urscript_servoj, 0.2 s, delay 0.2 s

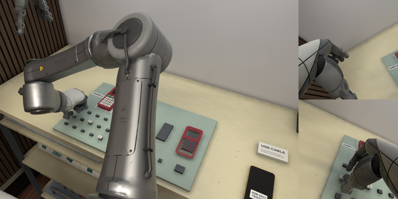R joints 121 19 -98 101 -109 74 -48, 530 145 37, 17 18 -97, 96 -26 12, 1, tips 18 38 122, 19 63 124, 7 47 80, -10 43 72. L joints 87 68 -34 113 83 -108 60, 595 263 323, 0 0 -100, -100 0 0, 104, tips 9 10 133, 25 -112 135, 7 -113 135, -11 -113 131. Torso joints 554. Camera 25 -299 628, 73 23 -65, 32 -95 2
servoj([2.1142, 0.3338, -1.7038, 1.7544, -1.9001, 1.2954, -0.8455]) # right
rq_move(253) # right
set_thumb([0.018, 0.038, 0.122]) # right
set_index([0.019, 0.063, 0.124]) # right
set_middle([0.007, 0.047, 0.080]) # right
set_ring([-0.010, 0.043, 0.072]) # right
servoj([1.5157, 1.1895, -0.6015, 1.9789, 1.4517, -1.8788, 1.0506]) # left
rq_move(0) # left
set_thumb([0.009, 0.010, 0.133]) # left
set_index([0.025, -0.112, 0.135]) # left
set_middle([0.007, -0.113, 0.135]) # left
set_ring([-0.011, -0.113, 0.131]) # left
set_torso([0.554])

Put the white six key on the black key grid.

servoj([2.0973, 0.3178, -1.7128, 1.7525, -1.9258, 1.2888, -0.8190]) # right
set_thumb([0.018, 0.039, 0.122]) # right
set_ring([-0.010, 0.043, 0.071]) # right
